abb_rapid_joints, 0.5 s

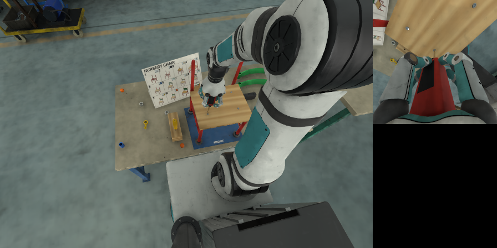R joints 5 5 132 -3 43 -170, 437 -42 404, 1 -3 -100, -97 24 -2, 44, tips 0 -24 146, 24 -8 145, 18 27 146, -21 26 146, -27 -10 146. Torso joints 806. Base. Head -12 62. Camera 5 173 1033, 46 -10 -88, -21 -98 0
MoveAbsJ [5.3,4.6,131.9,-2.6,42.7,-169.7], vmax, fine, tool0;
g_MoveTo 43.8;
Set_thumb [0.0,-23.9,146.0];
Set_index [24.0,-7.6,145.2];
Set_middle [18.4,26.6,145.6];
Set_ring [-20.6,26.4,145.8];
Set_little [-27.3,-9.6,145.9];
Set_torso [805.8];
Set_base [0.0,0.0,0.0];
Set_head [-12.1,62.0];

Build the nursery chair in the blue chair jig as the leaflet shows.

MoveAbsJ [5.1,4.2,131.7,-2.7,43.2,-172.5], vmax, fine, tool0;
g_MoveTo 28.8;
Set_thumb [1.0,1.5,130.8];
Set_index [-10.0,-5.5,124.2];
Set_middle [3.2,1.7,130.6];
Set_ring [-8.7,-1.7,130.8];
Set_little [8.8,1.3,121.9];
Set_base [-0.1,-0.1,0.0];
Set_head [-11.9,62.0];
